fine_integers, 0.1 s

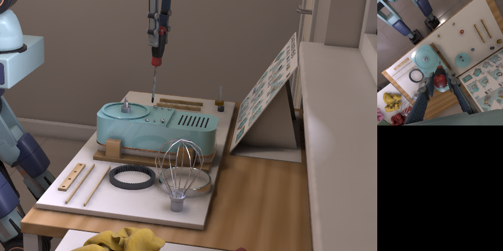R 462 -31 1031, -1 1 -100, 40 92 0, 31. Base. Camera 685 -1514 1366, -8 93 -35, 99 11 6
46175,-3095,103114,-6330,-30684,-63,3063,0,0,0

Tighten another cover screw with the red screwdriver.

46286,-2999,103172,624,-31320,-17,2160,0,3,1
